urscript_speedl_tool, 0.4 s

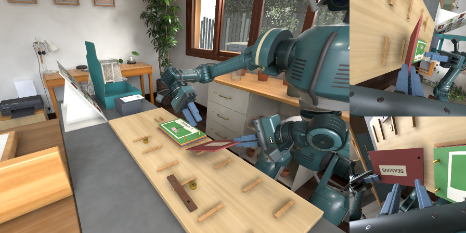R 71 305 608, 44 63 -64, -39 78 49, 30. L 185 304 466, -59 51 63, -25 -85 46, 3. Base. Camera 423, -1 43 90, 100 1 0

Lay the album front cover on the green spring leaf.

speedl(in_tool([-0.022, -0.103, -0.016, 0.17, -0.25, -0.60]), a=5) # right
rq_move(185) # right
speedl(in_tool([-0.014, 0.065, -0.080, -0.13, -0.23, 0.35]), a=5) # left
rq_move(255) # left
set_base([0.000, 0.000, 0.000])
